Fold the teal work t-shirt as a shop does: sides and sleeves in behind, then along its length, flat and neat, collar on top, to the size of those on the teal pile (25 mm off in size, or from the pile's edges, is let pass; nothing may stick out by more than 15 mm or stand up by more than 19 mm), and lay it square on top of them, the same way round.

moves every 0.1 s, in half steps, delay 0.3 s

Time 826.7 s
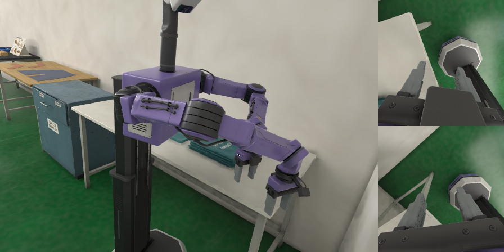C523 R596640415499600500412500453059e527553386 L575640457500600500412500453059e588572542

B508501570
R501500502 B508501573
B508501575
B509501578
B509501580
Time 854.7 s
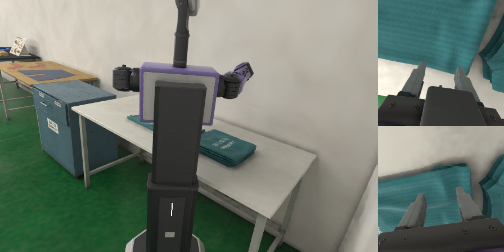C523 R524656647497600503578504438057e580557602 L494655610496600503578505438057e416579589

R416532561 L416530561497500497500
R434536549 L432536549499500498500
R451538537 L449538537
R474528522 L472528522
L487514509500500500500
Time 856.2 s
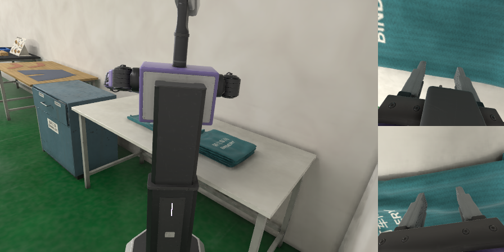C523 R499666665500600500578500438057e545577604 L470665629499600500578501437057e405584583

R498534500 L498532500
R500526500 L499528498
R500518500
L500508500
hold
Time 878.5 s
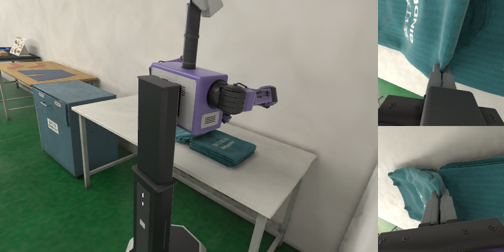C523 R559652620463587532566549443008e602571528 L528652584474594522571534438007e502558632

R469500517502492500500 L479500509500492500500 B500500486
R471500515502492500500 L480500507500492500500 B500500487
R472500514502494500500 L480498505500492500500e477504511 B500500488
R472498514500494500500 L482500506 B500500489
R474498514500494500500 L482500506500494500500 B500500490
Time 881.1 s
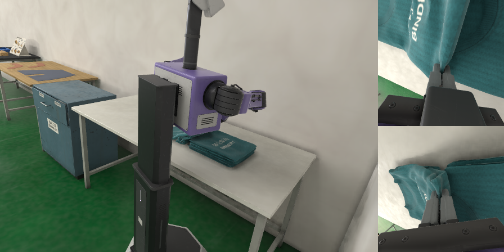C523 R555652622462587531568549445008e592577527 L525652585473594521573534441007e506557636

R518500484 L521500483501500502500
R521500481 L523500483
R521500481 L523500481502500500500e531506483
R526500480 L526500480
R526502478 L526502478501500502500
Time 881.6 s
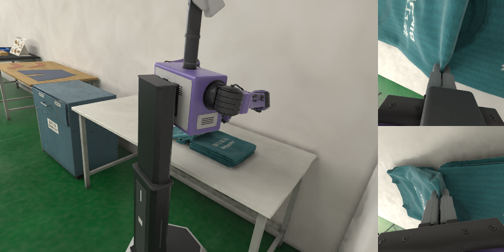C523 R559652618462587531568549445008e596576524 L529652581472594522573535441007e512557633

R529502476 L529502476
R529502476 L529502474501500502500
R531500475 L531500475
R531500475 L531500475e531510477
R534500473 L532502473
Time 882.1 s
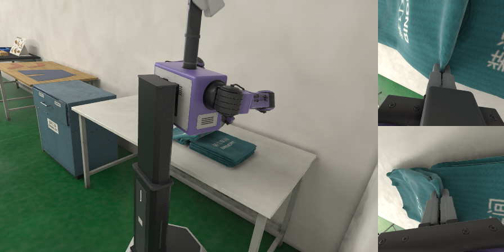C523 R565653614462587531568549445008e600575520 L535653577471593523572537442007e519558629

R534502473 L532502473
R534502471 L534502471
R534502471500500502500 L536502470
R535502470 L536502470e530510472
R536502470 L536504470e530510470
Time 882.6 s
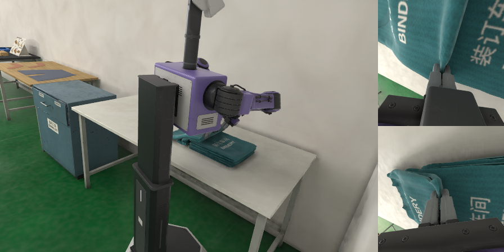C523 R571653609462587531568549445008e605574514 L541653572471593523572537442007e526559624

R536504470e521506466 L535504470e529512474
R536504470 L536504470e528508470
R536504470 L536504470e526508471
R536504470 L536502470e527508468
R538502471 L536502470e524514469
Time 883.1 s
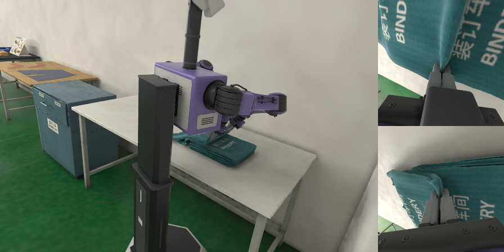C523 R578654602461587531567550445008e609575508 L549654565471593523572538442007e532561618

R536502470 L536502470
R536502470 L536502470
R536502470 L536502470
R536502470 L535502470
R534502471 L534502471e520512470
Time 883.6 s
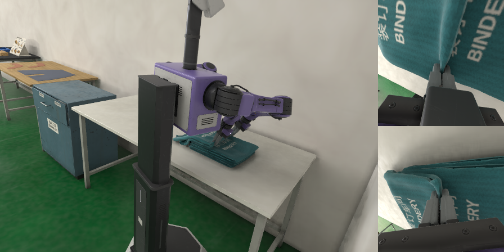C523 R586654596461587531567550445008e613575502 L556654559471593523572538442007e537563611

R534502473 L534502471e519514468
R534502473 L532502473e518512469
R532502473 L532502473e516510469
R531502475 L529502474e516508469
R529500476 L529502476e513508472
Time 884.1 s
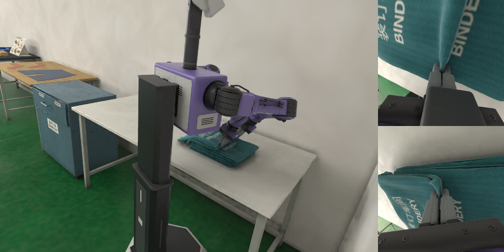C523 R593655591461587531567550445008e616575496 L563655553470593523572538442007e541565605

R529502476 L527502476e513508472
R526500478 L526500478e510512476
R524502479 L526500480
R523500481 L523500481
R521502481 L521502481
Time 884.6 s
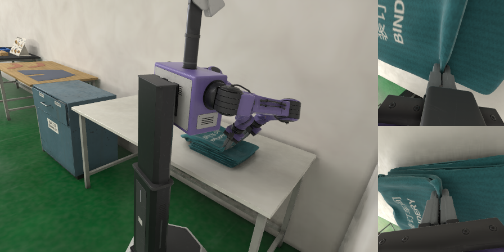C523 R599655585461587531567550445008e617575491 L569655548471593523572538442007e544567599

R521502483 L521502483
R518502484 L518502484
R516500485 L518502486
R516500487 L514500487
L510500492
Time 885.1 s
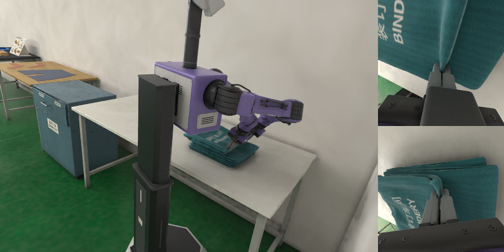C523 R604655582461587531567550445008e618575488 L574655545471593523572538442007e546568594

hold
hold
hold
hold
hold
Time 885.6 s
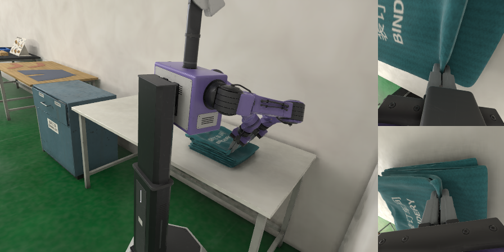C523 R605656580461587531567550445008e619575486 L575656543471593523572537442007e547569592

hold
R505500497 L503500497
R507500496 L507502496
R512502493 L510502492
R515502491 L515502491
R517504488 L517502490500502500500e504510484
R519504488 L517504488e504514483
R520504486502502500500 L517504488e505512481
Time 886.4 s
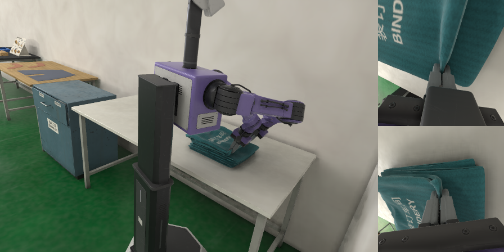C523 R607656579461587531567550445008e619575486 L577656542471593523572537442007e547569590

R519502488 L517504488e505508479
R517502488 L517504488e505512479
R517504488 L516504487
R515504489 L515502491500500498500
R513502491 L512502493
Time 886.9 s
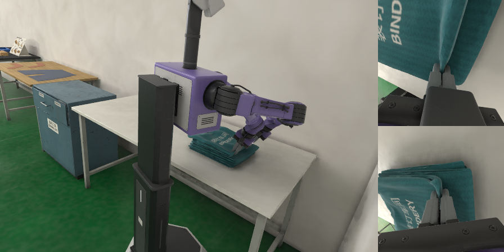C523 R611656577461586532567550445008e619576483 L581657540471593524572538441007e548571586

hold
hold
hold
hold
R502500500498500500511 L502500500500500500512
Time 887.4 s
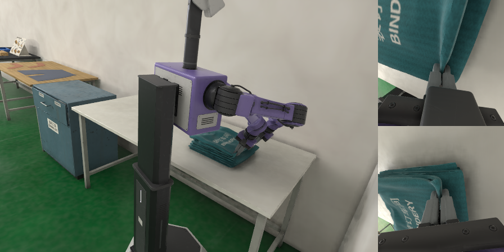C523 R613657575461586532567550445008e619576482 L583657538471593524572537441007e548572584

R502498499498500500523 L502498499500500500523
R502496499 L502496499
R500492498500500500509 L500492498500500500510
R500488498 L500488498
R502482499500500500512 L503482497500500500512
R505472495 L506472493
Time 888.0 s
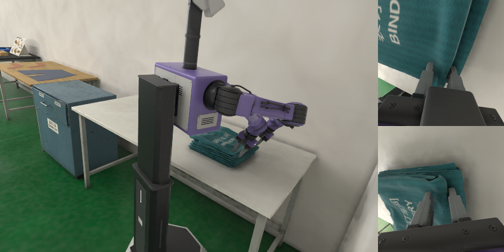C523 R613657575461587531567550445040e619576482 L583657538471593524572537441040e548572583

R510460492 L509460490
R513448489500500498500 L511446488e504472493
R513438491499500496500 L510438486
R509430496495500495500 L503430488
R505422505494500492500e502458500 L494424492499500498500e496454516
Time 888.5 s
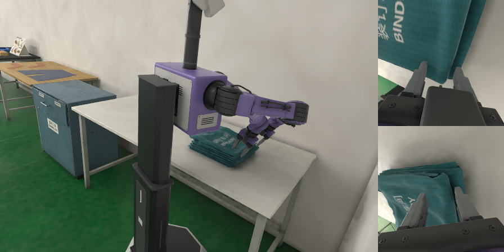C523 R615651574461587531567550445052e620572480 L584651537471593524572537441052e549568583

R496416516492500492500 L482418498e491446527
R489414526492500492500 L470414503e488440532
R483416535492500490500 L461416507498500500500e484442537
R478422538492500490500 L456422510496500499500
R475434535494500492500 L455434513
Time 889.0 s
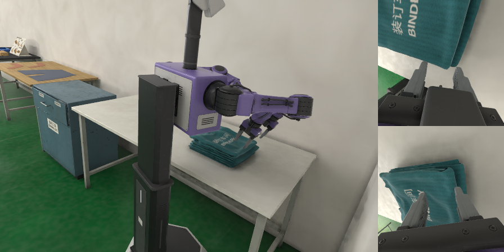C523 R616636574465589529569545443052e621563480 L584636535473593523572536441052e548558586

R476448531495500495500 L461448515
R484468521497500497500 L473468510500500500500
L486484505
hold
R500500500
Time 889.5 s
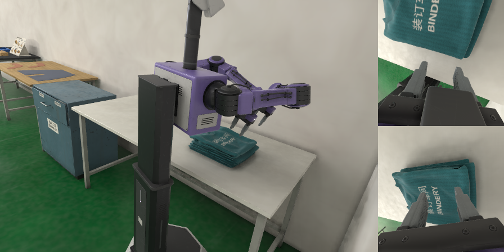C523 R611622582471592524571538441052e619555486 L575622538474594521573534440052e544548593

hold
hold
B500500504
B500500515
B500500532
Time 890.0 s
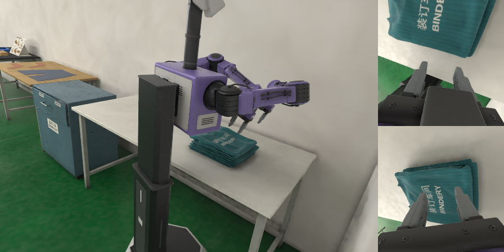C523 R611621582471593524571538441052e619554487 L574621538474594522573534440052e544547593

R497500503 L499500504 B500500549
B500500561
B500500568
R497500503 B500500570
B500500567
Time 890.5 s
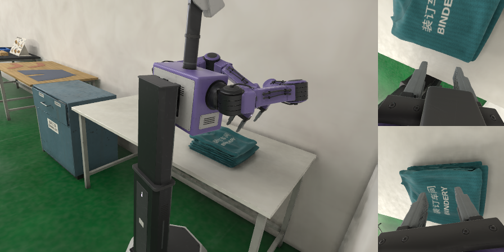C523 R603621594468593521577538449052e620554503 L571621545471594519578534448052e532547599

B500500560
B500500549
B500500534
R503498497 B500500517
hold
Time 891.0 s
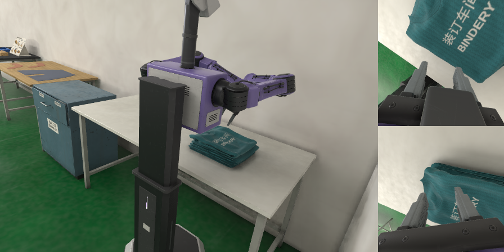C523 R579621617465593512587538469052e618554532 L560621562468594511589534469052e511547604

R505498495 L503500497
hold
hold
hold
hold
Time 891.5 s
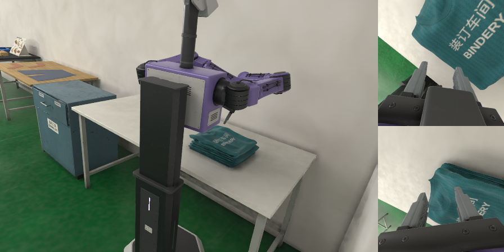C523 R574621620464593511589538473052e618554535 L558621565467594510590534473052e508547604

hold
hold
R500504498496502499500 L496504501501504496500
R499508498495506497500 L489508503501506494500
R497512495491508494500 L482512508501510490500
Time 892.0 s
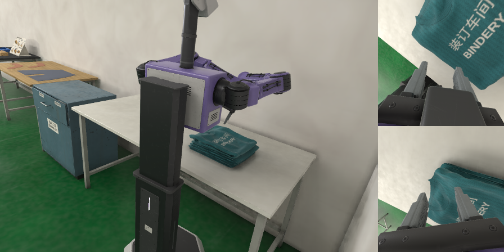C523 R574621620464593511589538473052e618554535 L558621565467594510590534473052e508547604

R496514493487510493500 L477514509501512488500
R496516491485512492500 L475516510502516484500
R496518493484514492500 L471518509502518482500
R496520491482514491500 L469520509503520480500e462514536
R496522491482516489500 L468522511503520480500e460520537
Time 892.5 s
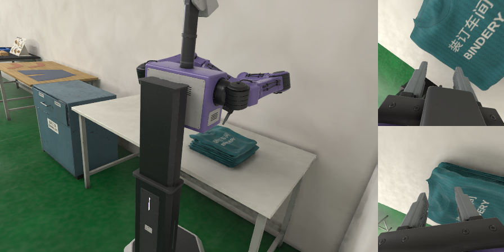C523 R574623619467594507588533467052e616553537 L555623566474596512590529468052e504548609

R497524489480516489500 L466524512503520480500e458522537
R497524489480516489500 L466524514503520480500e456520534
R497524489480516489500 L464524512503520478500e452520535
R495522488480516489500 L466522512503522478500e450520533
R495522488480516489500 L467520510503520480500e451522531
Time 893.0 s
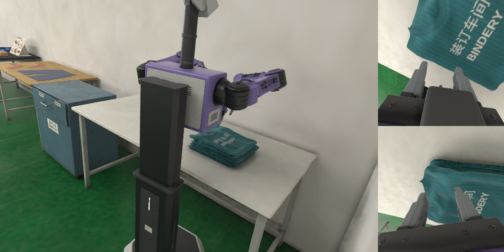C523 R573627617474597498586522454052e612552541 L548627568489598517588517456052e496551616

R495520488482514489500 L468520511504520483500e454524528
R496518491484514492500 L471518509504518484500
R496516491485512492500 L475518508504516484500
R498514493487512493500 L478514505501514486500
R498512493489508493500 L483512504501510488500
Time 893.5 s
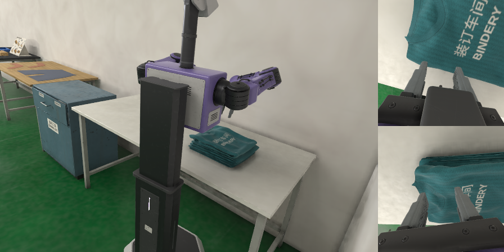C523 R572632615481597487581508442052e607552546 L542632571506598520582506443052e486556623

R499508496493506496500 L487508503
R499504498 L494504500501504496500
L498500500
hold
hold
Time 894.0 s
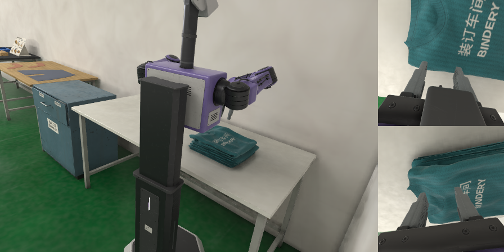C523 R572634613484597480577500437052e604552549 L538635572516597520578500437052e480558625

hold
R500508500 L498508501500500500497
R502516499500500500496 L495516503500500500495
R505526495 L493528504
R507532496500500500494 L492534506500500500497e493526504
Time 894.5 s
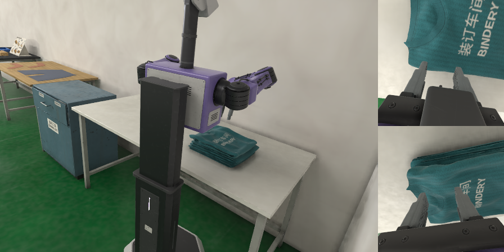C523 R572635613484597480577500436052e604553549 L538635572517597520577500436052e480558625

R508536494 L490538508e491532504
R508540494 L487542509e488532505
R508540494 L487542509e491528504
R507538496500500500496e503516497 L490540508500500500496e491526504
R507534496e502522500 L490534506e492524500
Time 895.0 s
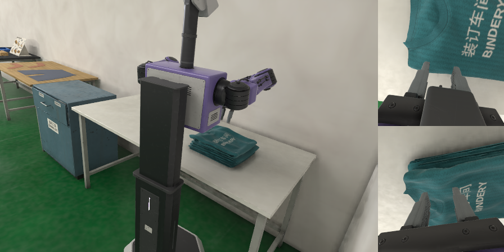C523 R573640612483597480577500436044e604556549 L536641573517597520577500436044e478563626

R507528496 L493528504
L493518502
hold
R500502500
hold
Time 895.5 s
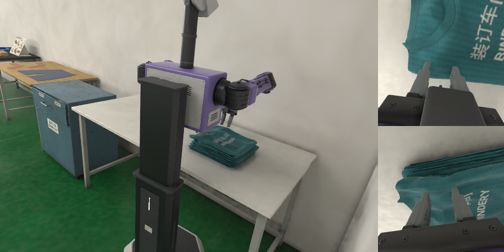C523 R575648611483597480577500436040e605560549 L534648574517597520577500436040e477568627

L500500500
hold
R500502500 L500502500
R500506500 L500508500
R500512500 L500512500
R500514500 L500514500
R500516500 L500514500
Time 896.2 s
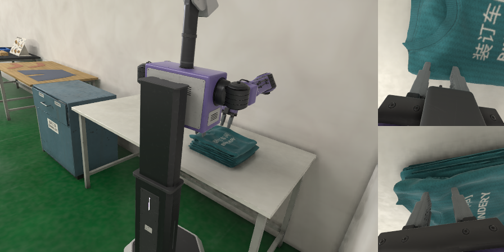C523 R575649611483597480577500436040e605560549 L534649575517597520577500436040e477568627

R500514500 L500514500
R500516500 L500514500
R500514500 L500514500
R500516500 L500514500
R500514500 L498514500
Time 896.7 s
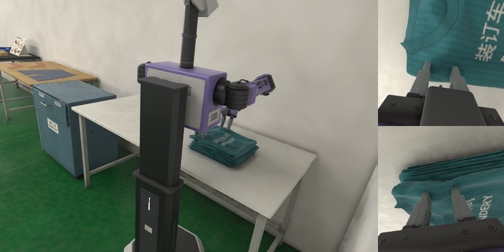C523 R575652611484597480577500436040e604562550 L534652575517597520577500436040e477570626

R500516500 L499514498
R500516500 L500514498
R500516500 L500514498e498516500
R500514500 L500514500
R500514500 L500514500
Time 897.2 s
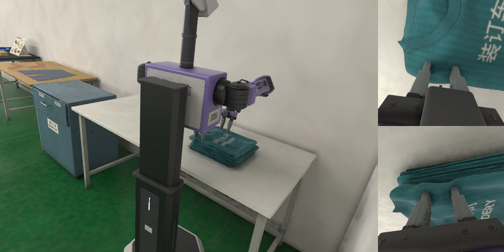C523 R575655611483597480577500436040e603564550 L534655574517597520577500436040e478571626

R500512500 L500512500
L500508500
hold
hold
hold
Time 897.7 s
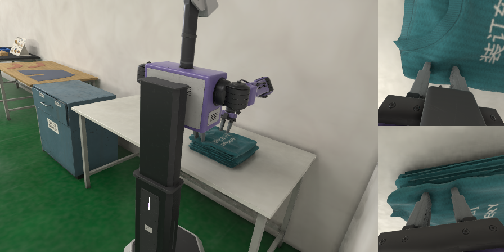C523 R575657611484597480577500436040e603566550 L534657574517597520577500436040e478574626

R500504500 L498504500
R501504502 L498508500
R501506502 L499510498
R503506503 L499510498
hold
L498508500
L498508500
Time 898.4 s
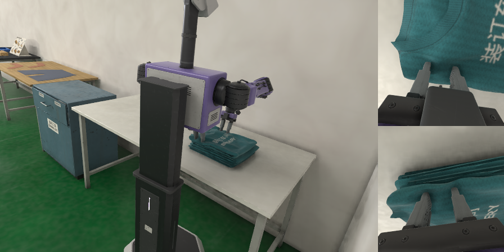C523 R575658612484597480577500436040e603566551 L534658574517596520577500436040e478574626

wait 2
R502496500 L496500499
R502488500 L496492499
R502478500 L496484499498498501500
R502472500 L498474500
R500464500 L498466500500498502500
R498460500 L498460500e497474503
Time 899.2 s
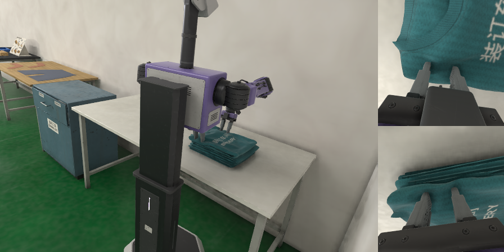C523 R575657612483597480577500436040e603565550 L533657574517597520577500436040e478573626

R498456501 L500458500e498476501
R498454501500500500503 L502456499500500500503e495478503
R498454501 L505456497
R495454503500500500503 L507456496500500500505
R491456502 L512456495
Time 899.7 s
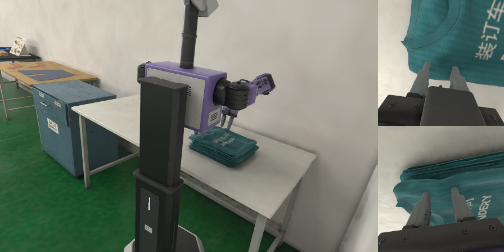C523 R575648612484597480577500436043e604560549 L533649574516597520578500437041e477568626

R489458503500500500503 L514458493500500502503
R489460503 L514462493
R488464505500500500503 L514466493500500500503
R491470504e498490501 L512472493
R491476504e500494500 L512476495e505490497
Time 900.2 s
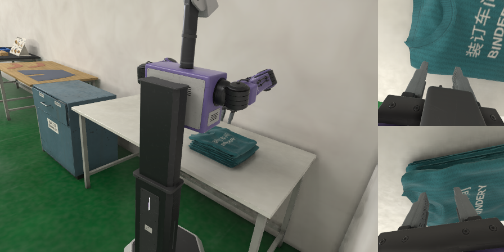C523 R573639613484597481577500436049e604554549 L535640573516597520578500437049e478562626

R493484502
L504492499
hold
hold
R510506492
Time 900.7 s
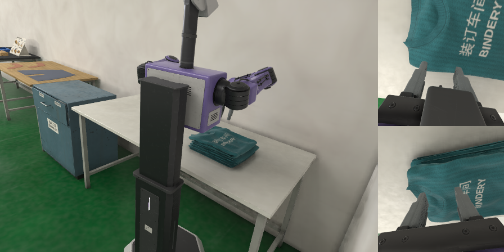C523 R572635613484597480577500436052e604553549 L537636572516597520578500437052e480559625

R520512486500500500503
R530522479
R535530476500500500503
R537538476
R533544477
R527548482
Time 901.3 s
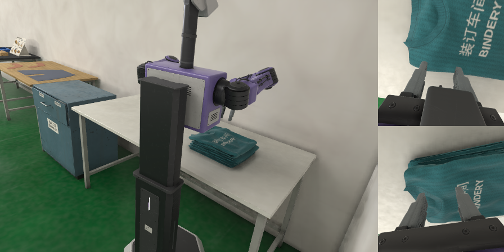C523 R575637611484597480577500436056e607553546 L537636572516597520578500437052e480559625

R520548486
R515546491
R509538496
R505526497
hold
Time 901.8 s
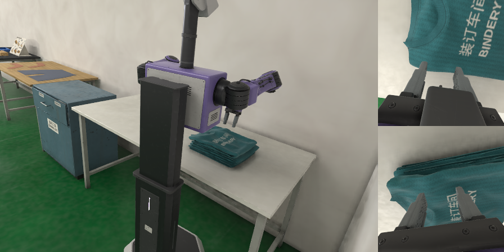C523 R581646607484597480577500436056e610558545 L537636572516597520578500437052e480559625

hold
hold
hold
R500502500
R500508500
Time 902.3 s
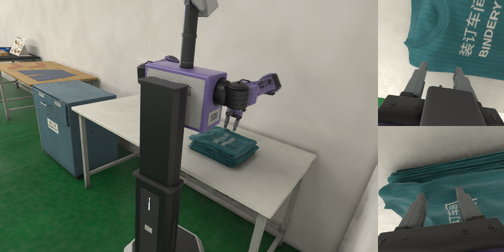C523 R582650607484597480577500436056e609559545 L537636572516597520578500437052e480559625

R500512502
R500514500
R500514500
R500514500
R500514502
R500514502
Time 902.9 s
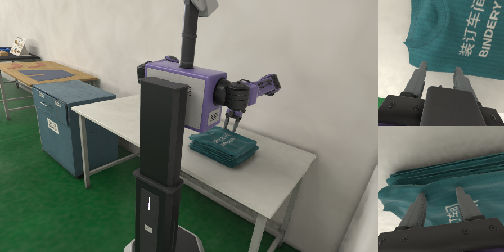C523 R582652607484597480577500436056e609561545 L537636572516597520578500437052e480559625

R500516500
R500516500
R500516500
R502514500e502516500
R502514500
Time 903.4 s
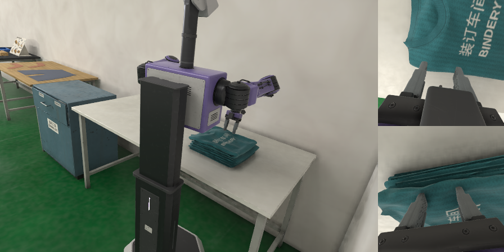C523 R582656607484597480577500436056e608562546 L537636572516597520578500437052e480559625

R502514500
R500512500
hold
hold
R500496500 L502498499500500500503
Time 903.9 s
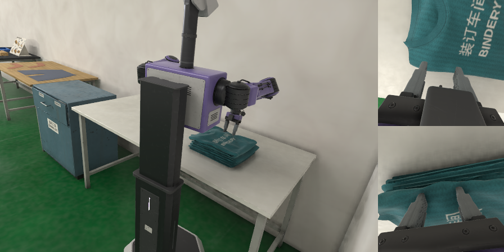C523 R582658607484597480577500436056e608565546 L537636572516597520578500437052e480559625

R500486500 L505494497500500500507
R500476500 L505492495
R500466500 L505490495500500500505
R500458500 L506488493
R500452500 L506486491500500500506
R500450500 L509484490
